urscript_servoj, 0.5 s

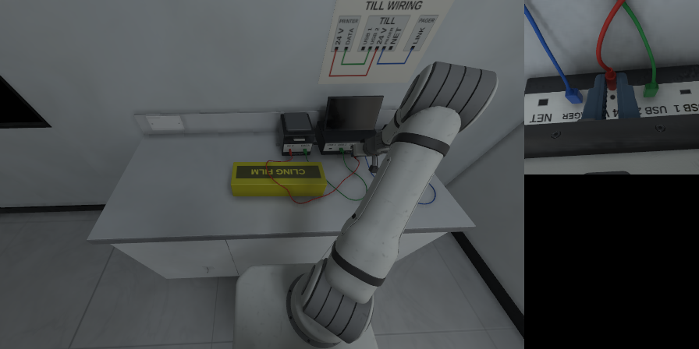R joints 33 38 104 68 20 -96, 629 -292 844, 56 0 -83, -1 100 0, 11. Torso joints 440. Base. Head -1 50. Camera 0 148 1467, 64 -2 -77, -3 -100 0
servoj([0.5831, 0.6689, 1.8236, 1.1862, 0.3446, -1.6705])
rq_move(231)
set_torso([0.440])
set_base([0.000, 0.000, 0.0000])
set_head([-0.0251, 0.8742])

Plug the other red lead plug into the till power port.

servoj([0.5737, 0.6886, 1.7841, 1.1625, 0.3474, -1.6344])
rq_move(255)
set_base([0.000, 0.000, -0.0001])
